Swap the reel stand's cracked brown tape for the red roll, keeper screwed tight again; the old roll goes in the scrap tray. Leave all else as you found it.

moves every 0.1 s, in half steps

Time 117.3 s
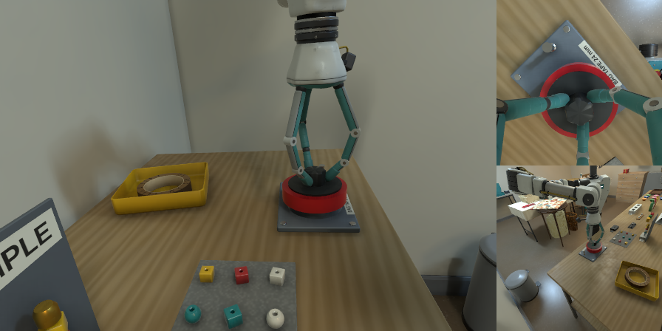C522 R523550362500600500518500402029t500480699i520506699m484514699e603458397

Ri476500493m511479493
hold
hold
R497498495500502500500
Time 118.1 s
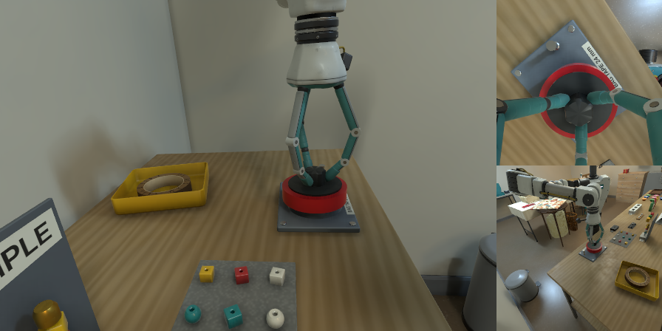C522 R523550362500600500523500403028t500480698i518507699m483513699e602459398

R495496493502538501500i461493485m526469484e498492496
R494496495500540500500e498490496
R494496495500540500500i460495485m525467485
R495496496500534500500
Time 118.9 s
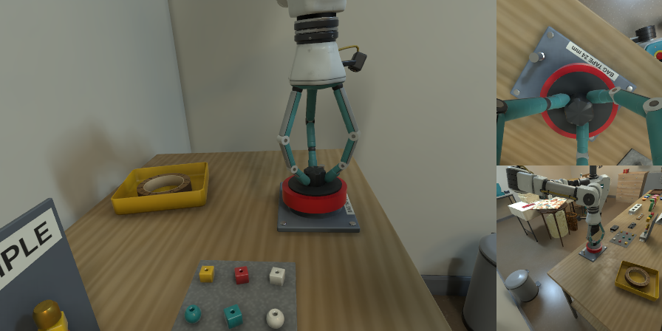C522 R523550362500600500492500400028t500480698i519506699m484514698e602456397

R500498497500498500500
Rt501525491i458501485m522462484
Rt501524492i457501484m528468483
Rt501524492m530471483
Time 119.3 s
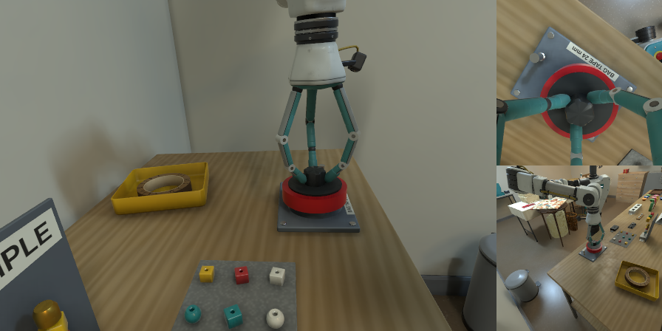C522 R524550363500600500494500400027t500481698i518507699m480507699e602457397

Rt501524492m529472484
Rt501517495i469499490m522482491
Rt500505499i491500498m506494498
Rt500499500i501500500m499500500
Rt500499500i501501500
R499496494t500499500i501502500m498500500
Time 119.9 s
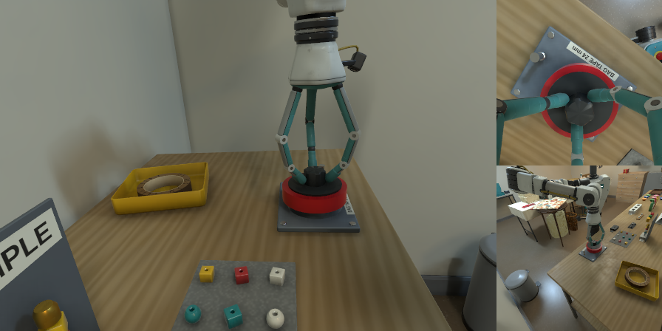C522 R523550362500600500494500400032t500479698i521506699m478509699e602457397

R500484497t500498500m498500500
R501468496t500494500i505506500m495503500
R501446496t500486500i510509500m491508500
R502428494t500483500i513511500m488510500
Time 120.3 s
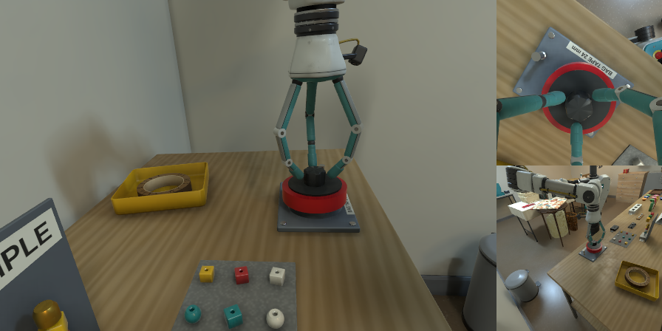C522 R523547362500600500493500400041t500474699i524511699m475511699e603456396

R503410493t500482501i514510500m486511500
R504398488t500483501i515509500m485510500e524462486
R507398485t500483500i515509500m485510500e521460483
R507404482t500486500i513508500m488508500
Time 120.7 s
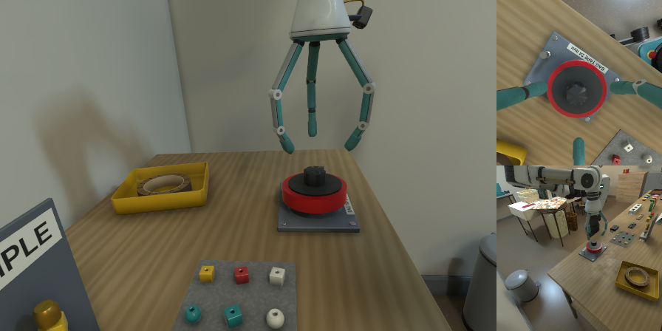C522 R524533361500600500493500400093t500447700i545526699m454526699e605450394

R507420482t500492500
R505436484
R504460488
Rm499500500
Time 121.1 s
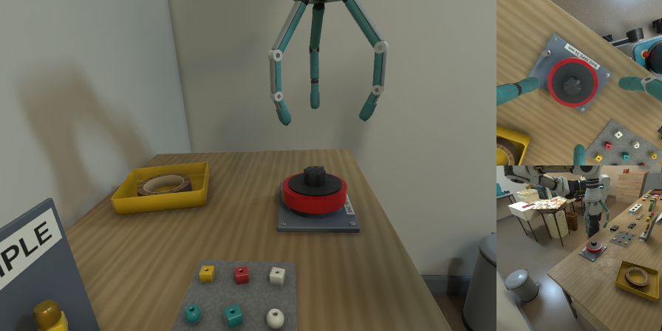C522 R525522359500600500493500400109t500439700i553530699m448530699e607446392

hold
hold
hold
hold
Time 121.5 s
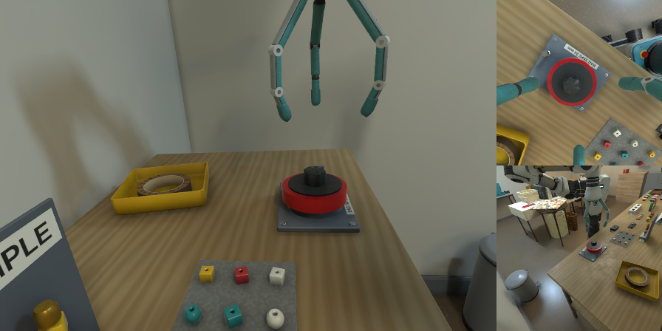C522 R525521359500600500493500400109t500439700i553530699m447530699e607445392

hold
hold
hold
hold
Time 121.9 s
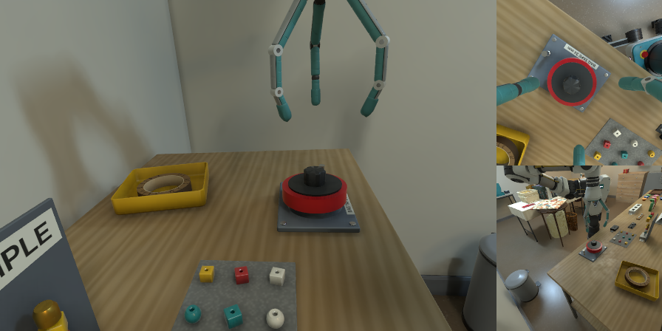C522 R525521359500600500493500400109t500439700i553530699m447530699e607445392

hold
hold
hold
hold
hold
R500496497
done
